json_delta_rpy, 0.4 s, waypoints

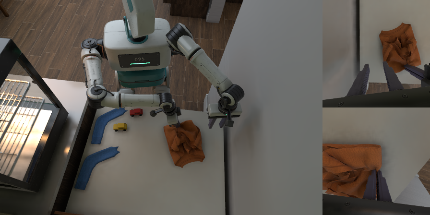R 390 180 757, 4 29 -96, -100 0 -4, 4. L 488 331 931, 0 0 -100, -3 -100 0, 40. Base. Camera 882 26 1829, -49 6 -87, 9 100 1

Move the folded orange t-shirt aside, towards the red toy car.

{"right": {"position": {"x": -26.7, "y": 12.9, "z": 0.0}, "rotation": {"roll": 2.6, "pitch": 1.3, "yaw": -8.0}, "grip": 0.00}, "left": {"position": {"x": 0.1, "y": 0.0, "z": 0.2}}}
